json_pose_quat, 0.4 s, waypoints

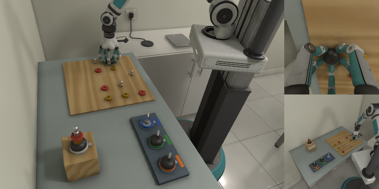R 601 -78 23, 0 0 -100, 52 85 0, 47, tips 0 -31 146, 30 -10 146, 18 25 146, -19 26 146, -29 -10 146. Base. Camera 410 991 668, -2 -77 -64, -100 -5 8
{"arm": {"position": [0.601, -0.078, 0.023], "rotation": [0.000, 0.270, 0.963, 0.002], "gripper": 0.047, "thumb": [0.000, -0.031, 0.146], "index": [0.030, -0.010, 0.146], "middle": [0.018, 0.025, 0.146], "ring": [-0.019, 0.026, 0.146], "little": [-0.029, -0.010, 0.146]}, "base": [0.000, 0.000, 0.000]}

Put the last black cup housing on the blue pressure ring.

{"arm": {"position": [0.600, -0.077, 0.037], "rotation": [0.000, 0.270, 0.963, 0.001], "gripper": 0.032, "thumb": [0.000, -0.021, 0.143], "index": [0.016, -0.005, 0.141], "middle": [0.009, 0.013, 0.141], "ring": [-0.010, 0.014, 0.141], "little": [-0.016, -0.005, 0.141]}}
